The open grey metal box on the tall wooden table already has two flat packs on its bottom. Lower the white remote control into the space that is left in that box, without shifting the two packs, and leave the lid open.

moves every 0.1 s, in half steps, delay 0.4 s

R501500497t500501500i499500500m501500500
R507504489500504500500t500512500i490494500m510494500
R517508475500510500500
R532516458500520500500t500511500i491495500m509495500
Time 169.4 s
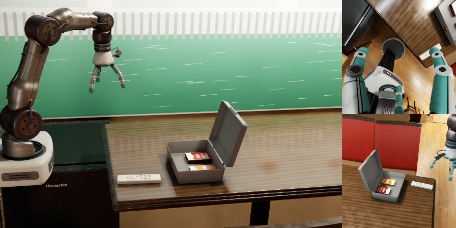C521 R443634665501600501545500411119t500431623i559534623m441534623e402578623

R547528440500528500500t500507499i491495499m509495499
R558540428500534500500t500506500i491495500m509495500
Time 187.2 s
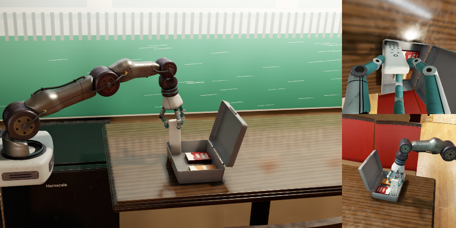C521 R510671665520598509596482479040t500463624i521512625m484509623e447622635

R507508464499504503500
R506508468
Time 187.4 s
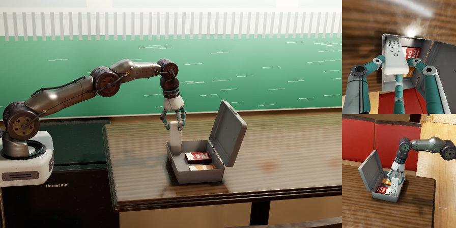C521 R512672661519598508596483478040t500463624i521512625m484509623e449621632

R504506475500502500500
R501504485500502500500
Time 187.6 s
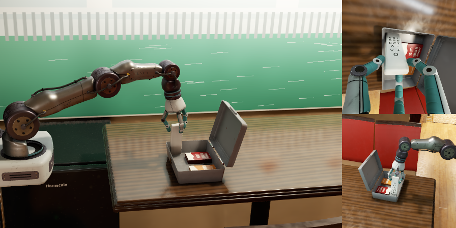C521 R513672657518598507596484476040t500463624i521512625m484509623e449621631

R499500492
hold
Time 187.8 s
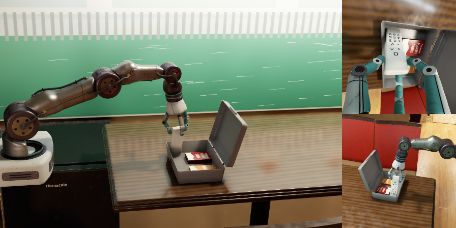C521 R513673654517598506596485475040t500463624i521512625m484509623e450622630

hold
Rm506496500
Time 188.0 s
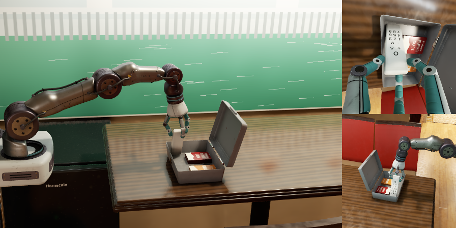C521 R514674652517598506596485475040t500463624i521512625m484509623e450621629

hold
hold
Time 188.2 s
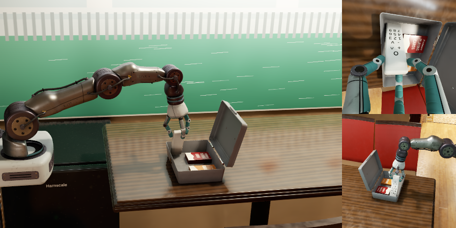C521 R514674651517598506595485474040t500463624i521512625m484509623e450621628

hold
hold
hold
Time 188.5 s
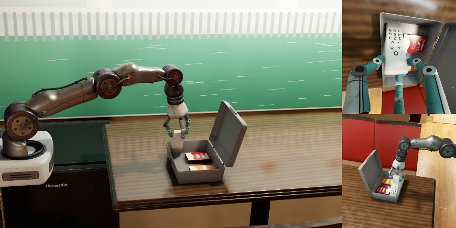C521 R514674651517598506595485474039t500463624i521512625m484509623e450621628

hold
hold
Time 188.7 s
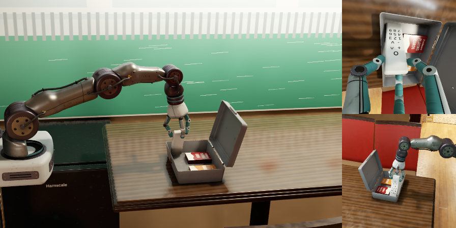C521 R514674651517598506595485474035t500463624i521512625m490506623e450621628

hold
Rt500481499i516509500
Rt500483500i522513501
Rt500475497i522513501
Rt500473492i522513498
Rt500475491i522513495
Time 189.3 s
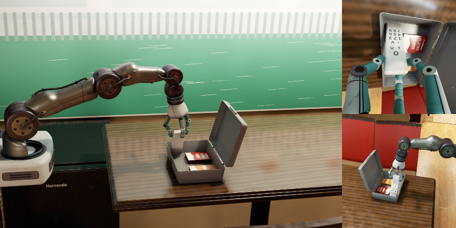C521 R514674651517598506595485474035t500462624i521512625m490506623e450621628

Rt500481493i522513493
Rt500488495i521512491
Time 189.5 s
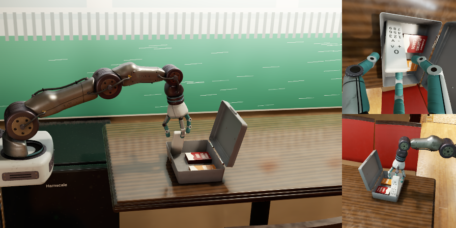C521 R514674651517598506595485474060t500445624i538522626m490506623e450621628

Rt500491496i516509492
Rt500491495i512507493
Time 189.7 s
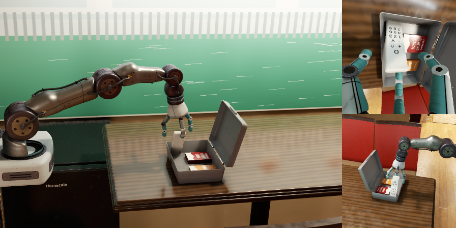C521 R514674651517598506595485474074t500432620i545526625m490506623e450621628

Rt500492495i509505494
Rt500492494i507504495
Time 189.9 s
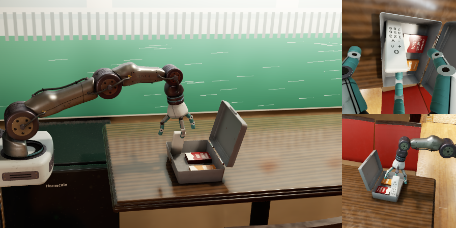C521 R514674651517598506595485474093t500421616i559534622m490506623e450621628

Rt500493494i506504495
Rt500497497i505503496
